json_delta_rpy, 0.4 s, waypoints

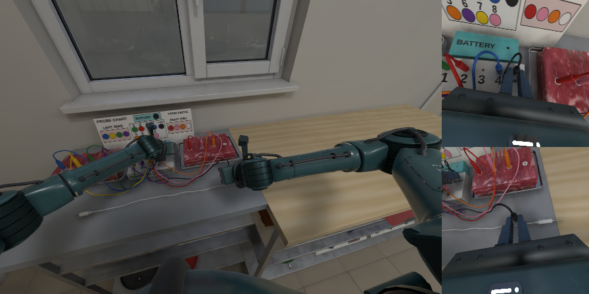R 476 -146 101, 72 6 -69, 8 -100 1, 11. L 691 75 60, 73 -10 -68, -14 -99 0, 11. Base. Head -14 39. Camera 111 -21 514, 76 -19 -63, -25 -97 0

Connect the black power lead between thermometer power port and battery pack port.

{"right": {"position": {"x": 0.9, "y": 0.2, "z": -0.5}, "rotation": {"roll": 0.0, "pitch": 0.1, "yaw": 0.0}, "grip": 0.00}, "left": {"position": {"x": 0.4, "y": 1.0, "z": -1.8}, "rotation": {"roll": 0.3, "pitch": 1.1, "yaw": 0.0}, "grip": 0.24}, "base": {"forward": 0.1, "left": 0.0, "turn_left": 0.0}}
